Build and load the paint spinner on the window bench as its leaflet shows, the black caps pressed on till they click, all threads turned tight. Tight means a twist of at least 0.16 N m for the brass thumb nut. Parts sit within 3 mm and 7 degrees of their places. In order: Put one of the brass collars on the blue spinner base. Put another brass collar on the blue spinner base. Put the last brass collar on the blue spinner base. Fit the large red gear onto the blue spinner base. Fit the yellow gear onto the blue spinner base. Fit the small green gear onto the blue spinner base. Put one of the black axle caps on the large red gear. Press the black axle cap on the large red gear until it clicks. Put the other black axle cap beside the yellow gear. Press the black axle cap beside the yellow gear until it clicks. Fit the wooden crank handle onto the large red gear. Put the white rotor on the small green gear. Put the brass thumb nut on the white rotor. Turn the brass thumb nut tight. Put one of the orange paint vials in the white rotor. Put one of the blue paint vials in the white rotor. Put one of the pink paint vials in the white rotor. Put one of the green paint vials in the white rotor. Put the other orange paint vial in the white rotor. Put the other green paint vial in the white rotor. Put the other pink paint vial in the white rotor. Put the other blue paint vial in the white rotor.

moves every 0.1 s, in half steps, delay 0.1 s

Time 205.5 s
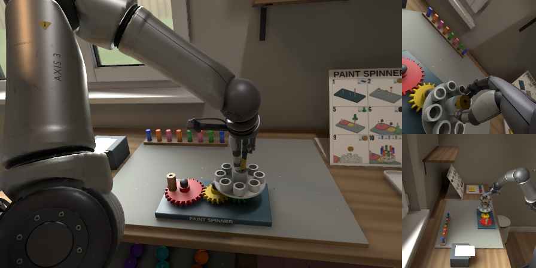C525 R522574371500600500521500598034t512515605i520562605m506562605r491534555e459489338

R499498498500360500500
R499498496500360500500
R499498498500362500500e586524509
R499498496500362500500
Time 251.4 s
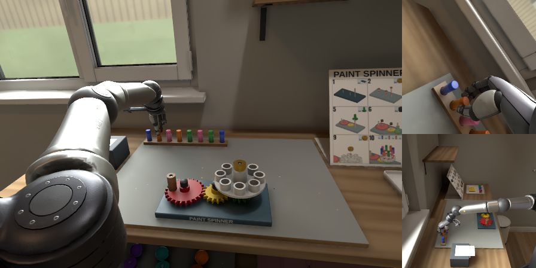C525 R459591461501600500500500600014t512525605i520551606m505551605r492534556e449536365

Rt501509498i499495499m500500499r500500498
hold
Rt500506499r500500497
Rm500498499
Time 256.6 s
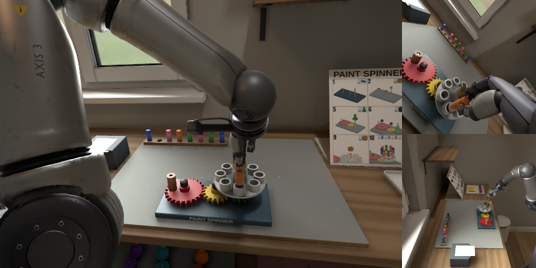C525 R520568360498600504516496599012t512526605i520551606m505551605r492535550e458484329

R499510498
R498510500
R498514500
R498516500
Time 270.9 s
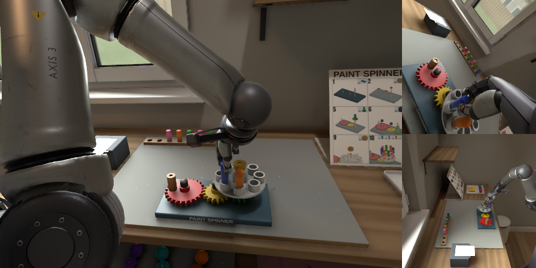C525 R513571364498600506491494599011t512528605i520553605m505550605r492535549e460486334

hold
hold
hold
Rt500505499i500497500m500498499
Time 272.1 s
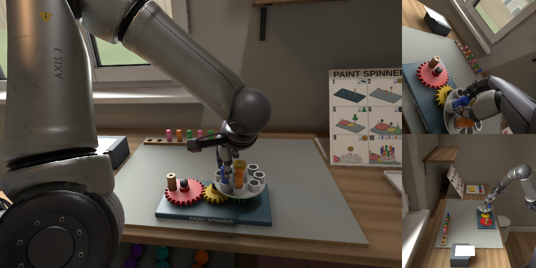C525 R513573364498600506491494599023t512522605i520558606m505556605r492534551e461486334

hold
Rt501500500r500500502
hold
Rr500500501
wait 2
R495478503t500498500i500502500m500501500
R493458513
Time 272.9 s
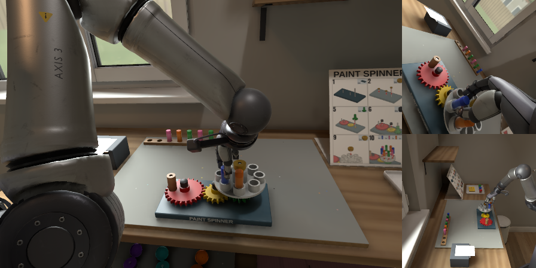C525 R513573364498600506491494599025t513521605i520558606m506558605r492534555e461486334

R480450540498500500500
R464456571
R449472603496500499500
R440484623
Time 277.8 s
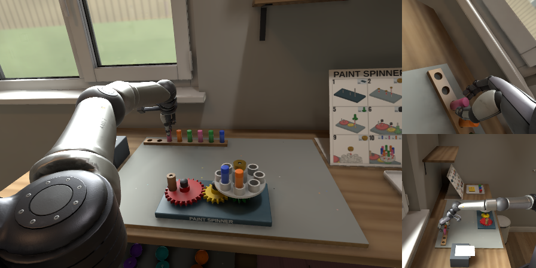C525 R468591459500600500490500600025t513521605i520558606m506558605r492534556e452536366

Rt500506500i500494500
Rt500506500i500494500m500494500
Rt500506500i500494500m500494500
Rt500506500i500494500m500494500
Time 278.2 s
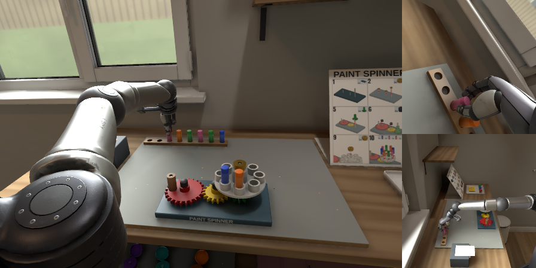C525 R468591459500600500490500600015t513526605i520553606m505554605r492534556e452536366

Rt500503499i500498499m500499499
Rt500508497i499498498m500498498r500500499
Rt501509497r500500497
Ri499496499m499496498
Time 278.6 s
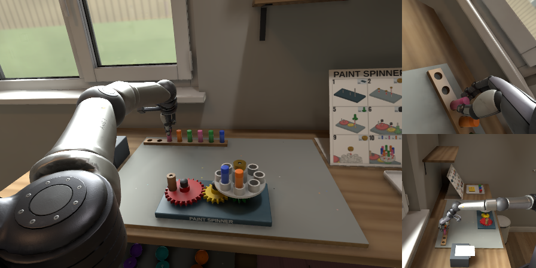C525 R468591459500600500490500600013t513526605i520551605m506552605r492534555e452536366

hold
Rr500500498
hold
hold
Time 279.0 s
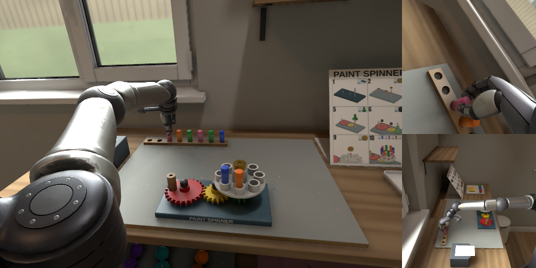C525 R468591459500600500490500600012t513527605i520551606m505552605r492534552e452536366

Rm500496499r500501498
R501486496t500506498r500501499
R501464496
R506442483502502500500
R516426461502504500500m500497499
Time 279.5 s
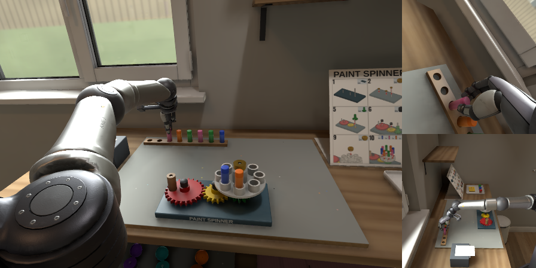C525 R469589459500600500490500600012t512527605i520550606m505551605r492535550e452535366

R529422433500506500500
R542426407500508500500
R552434391500512500500
R557444380500514500500
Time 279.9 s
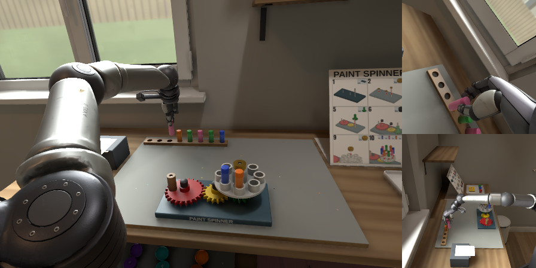C525 R472579451500600501493499600012t512527605i520550605m505551605r492535550e446524361

R561452373498518500500t501508498
R562458369498520500500
R562462369498522500500r500500499e479428437
R564466370498522500500m500496499e501414432
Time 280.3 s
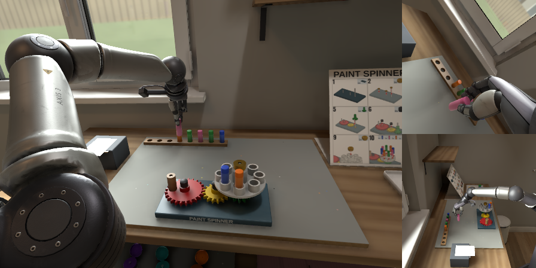C525 R482571433500600501502499600012t512527605i520550605m505552605r492535550e439511352

R564472368498524500500e521404423
R564476368498526500500e536400416
R562480367498528500500e534414416
R560482367498530500500e521434423
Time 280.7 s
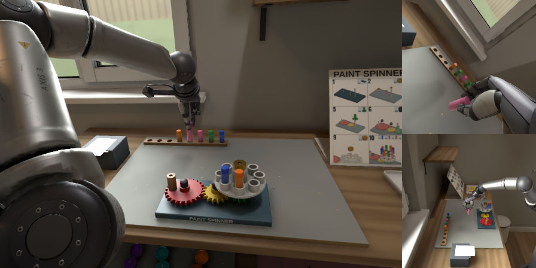C525 R493565410500600501517499599012t512527605i520550605m505551606r492535549e440497341

R560486369498532500500e506454434
R561490371498534500500
R558496376498534500500
R553500388498532500500
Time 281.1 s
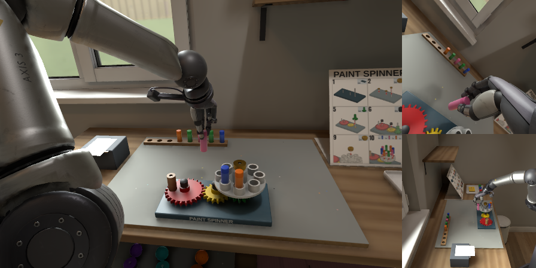C525 R503563389500600500534500594012t512527605i520550605m505551606r492535549e443488329

R544508406500528500500
R532518432500522500500
R519520457e504500501
R510514478498508500500
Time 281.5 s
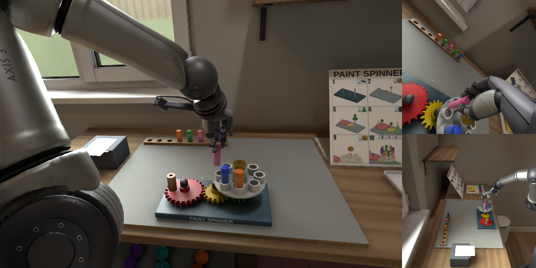C525 R510565375500600501547500588012t512527605i520550605m505551606r492535549e443485324

hold
hold
R499500498
hold
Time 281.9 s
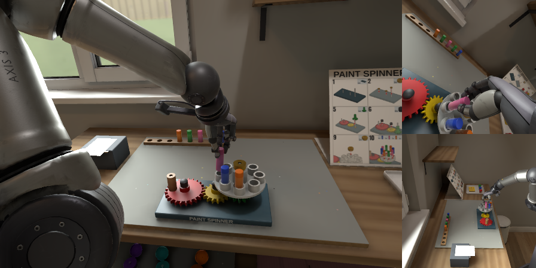C525 R511567373500600500549500587012t512527605i520550605m505551606r492535549e443486325

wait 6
R498500501
hold
hold
hold
hold
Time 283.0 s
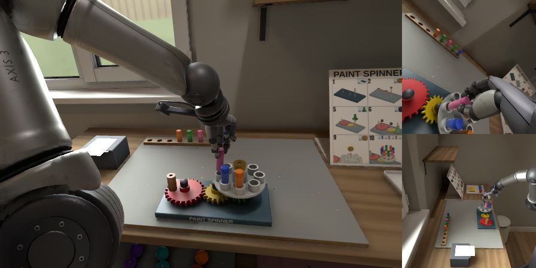C525 R511567373500600500549500587012t512527605i520550605m505551606r492535549e443486325

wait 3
R496502499507500496500
R495508497511500490500
R495510495511500490500
R495510495
R497510497
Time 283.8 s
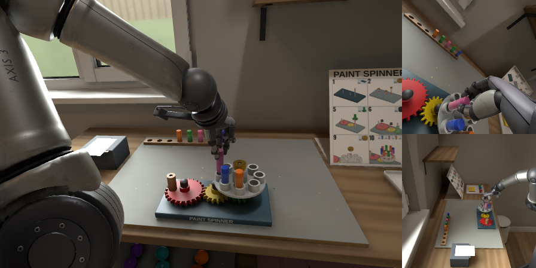C525 R511568373503600504549495587012t512527605i520550605m505551606r492535549e443485324

R499512498500500498500
R498514500
R498518500
R498520500
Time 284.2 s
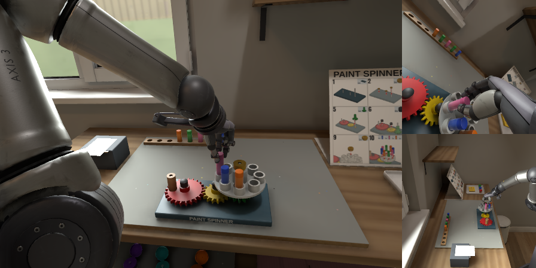C525 R510570373505600505549493587012t512527605i520550605m505551606r492535549e444485325

R498520500
R498514500
hold
hold
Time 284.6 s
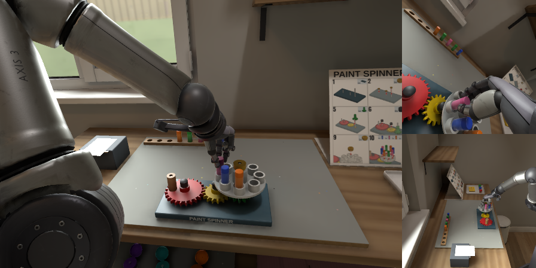C525 R510573373505600505549494587012t512527605i520550605m505551606r492535549e444486327

hold
hold
Rt501504499i500498499m500498499
Rt500501500i500499500m500499500
Rt500498500i500502500m500502500
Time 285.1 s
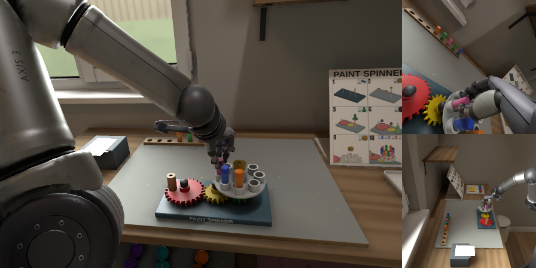C525 R510574373505600505549493587012t512527605i520550605m505551606r492535549e444486328

Rt500497500i500503500m500503500
Rt500496500i500504500m500504500
Rt500495500i500506500m500506500r500500502
Rt500497500r500499504
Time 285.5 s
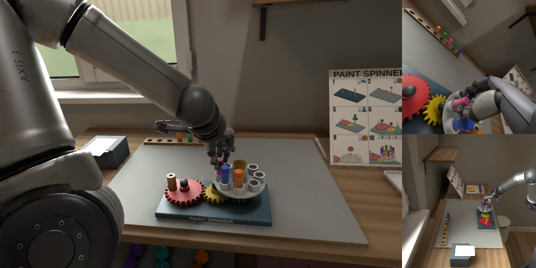C525 R510574373505600505549494587019t512523605i520554606m505555606r492535549e444486328

Rr500499504
Rm500500499r500500504
Rr500500502
hold
Rr500500501
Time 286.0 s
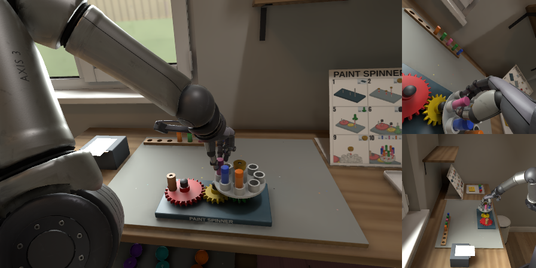C525 R510574373505600505549493587025t512521605i520558606m505558605r492534555e444486328

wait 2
R499480506500498500500t500498500i500502500m500502501
R498462516500496500500
R498456549498488500500m500502500
R498462582498480501500
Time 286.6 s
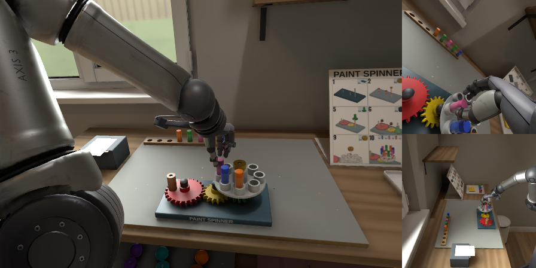C525 R510570374505600505548494587028t512519605i520560606m505559606r492534555e445486326

R496476614497474503500
R497488635497472503500
R497498644497470503500
R496504647498472501500
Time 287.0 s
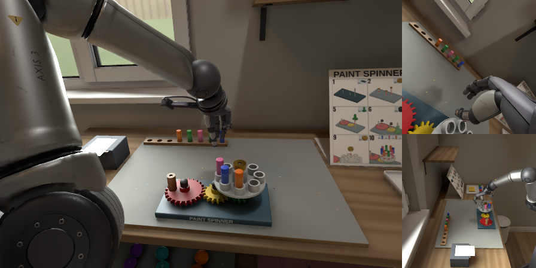C525 R510567392503600503536496593029t512519605i520560606m505560605r492534555e448487331

R496510647498472501500e547550582
R494514647498476501500e549560583
R494520647498478501500
R494524645500480502500
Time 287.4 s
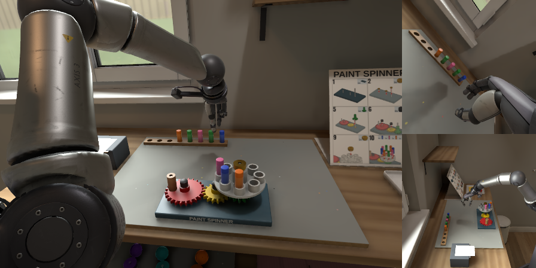C525 R510568415501600501522499598029t512519605i520560606m505560605r492534555e456494344

R497532644500482502500
R496538639500484500500
R497548625500488500500
R496552604502490500500
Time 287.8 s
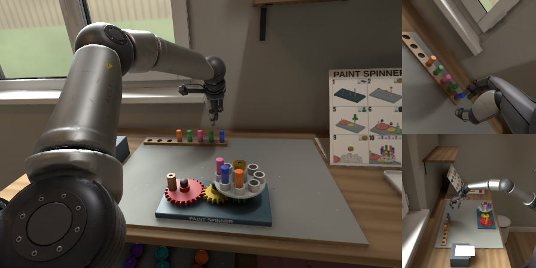C525 R510573436500600500513500599029t512519605i520560606m505560605r492534555e463509357

R498554574
R498550547502496500500
R498536524
hold
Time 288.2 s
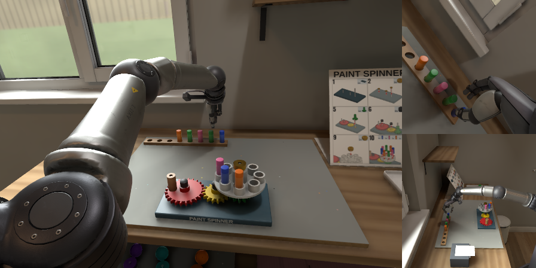C525 R510582450500600500509500600029t512519605i520560606m505560605r492534555e471524364

hold
hold
hold
hold
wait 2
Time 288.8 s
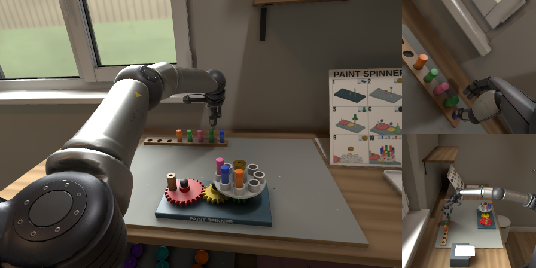C525 R510584451500600500508500600029t512519605i520560606m505560605r492534555e472527365

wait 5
R494512500
R489526503
R486536505
R488536505t501502500i500499500
R493526502i500498500m500498500
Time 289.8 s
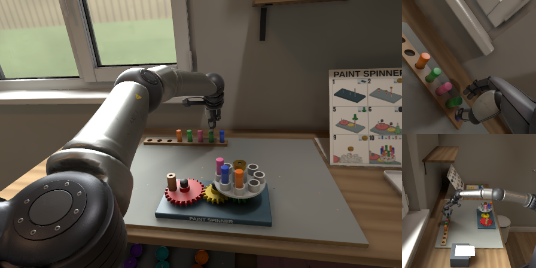C525 R509587452500600500508500600029t512519605i520560606m505560605r492534555e472529366

R496516501
hold
R499502498
hold
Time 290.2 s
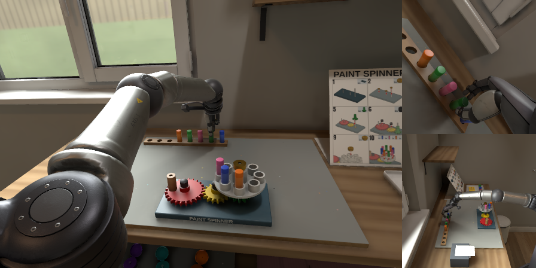C525 R508591453500600500508500600025t513521605i520558606m505558605r492534555e472531366

Rt500505500i500495500m500496500
Ri500494500m500495500
Rt500505500i500494500
Rt500505500i500494500m500495500
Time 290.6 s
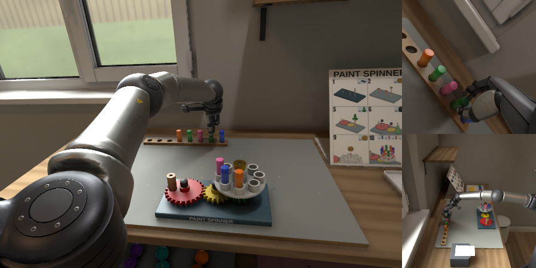C525 R508591453500600500508500600021t513523605i520556606m505556605r492534555e472531366

Rt500505500i500494500m500495500
Rt500500499i499499499m500495500
Rt500503499i499498499m500499500
Rt500508498i499495499m500499499r500500499
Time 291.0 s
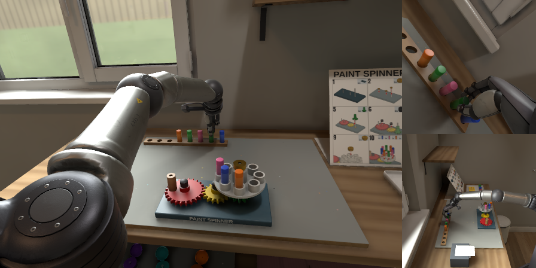C525 R508591453500600500508500600013t513526605i521551606m505551605r492534555e472531366

Rr500500497
hold
Rt501506498i499495498m500498499
Rr500501498
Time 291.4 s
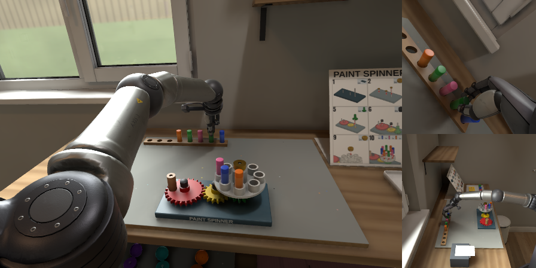C525 R508591453500600500508500600012t512527605i521550606m505551605r492534553e472531366

hold
hold
hold
R499474498
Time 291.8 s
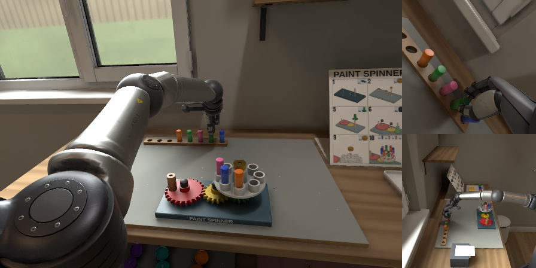C525 R508591453500600500508500600012t512526604i521550606m505551605r492535551e472531366

R498452493r500500499
R501428473500498500500t502507499
R503416447500496500500e478412472
R508414418500494500500
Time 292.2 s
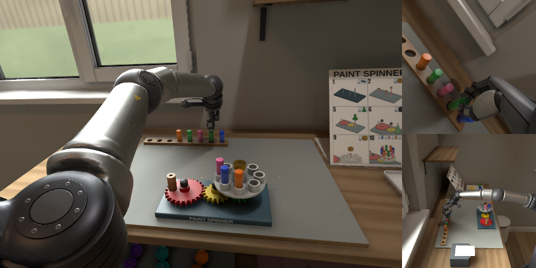C525 R508587452500600500508500600012t512526604i521550606m505551605r492535551e471528365

R508420393500492500500
R511432373500492500500t501508498m500497499
R512442363500490500500r500500499
R513450357500488500500
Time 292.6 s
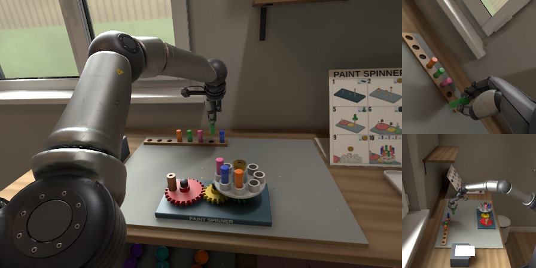C525 R510573438500600501505499600012t513526605i521550606m505551605r492535550e466510358

R514458355498486500500e498406417
R514464355498486500500
R514470353498484500500
R514476353498482500500
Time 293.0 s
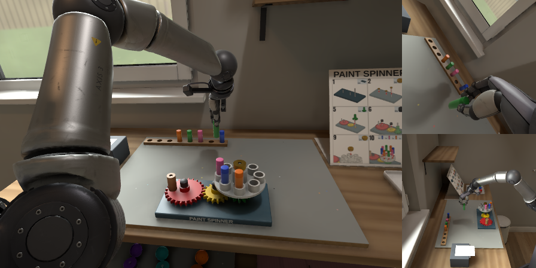C525 R512566416500600501498499600012t513527605i521550606m505551605r492535549e465494345

R514484355498480501500
R511492367500482502500e496468450
R511500383500482502500e486484472
R508512411500486500500e490496491
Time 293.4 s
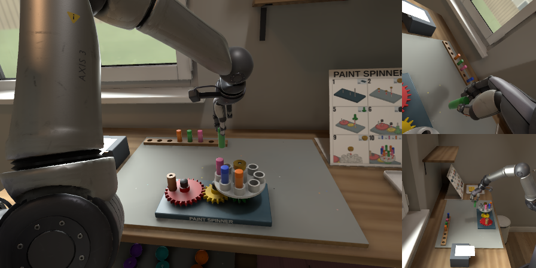C525 R514564393500600501489499599012t513527605i521550606m505551605r492535549e466485333

R505518439e501498496
R502518466498494500500
hold
R500504492
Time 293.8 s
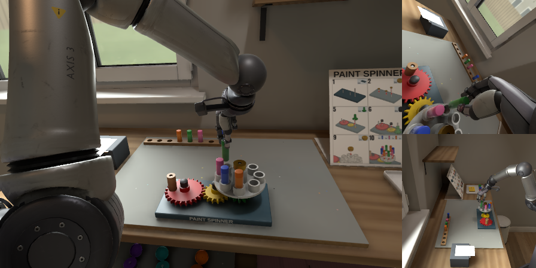C525 R515566381500600501482499598012t513527605i521550606m505551605r492535549e465484331

hold
hold
hold
hold
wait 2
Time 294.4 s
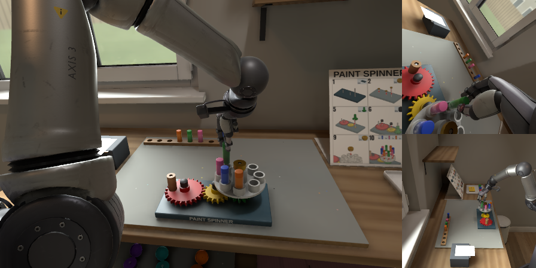C525 R515567380500600500482500598012t513527605i521550606m505551605r492535549e465484332

hold
hold
R498500501
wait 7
R499502498
R499506496e497506512
R499510496e494510517
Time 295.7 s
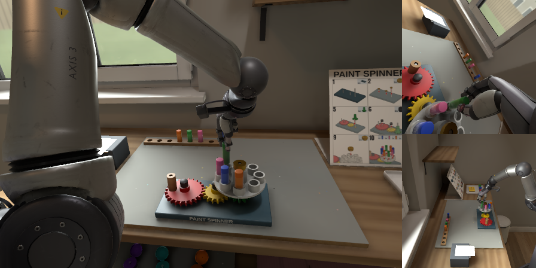C525 R515567381500600500482500598012t513527605i521550606m505551605r492535549e465484332

R500510498e493512521
R500510500e496510517
R498510500e501508513
R499514498
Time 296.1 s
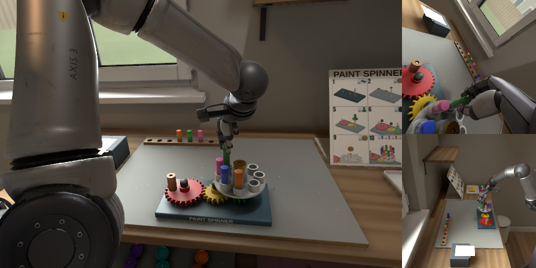C525 R515568380500600500482500598012t513527605i521550606m505551605r492535549e464486334

R499518498
R498520500
R498520500
R498514500
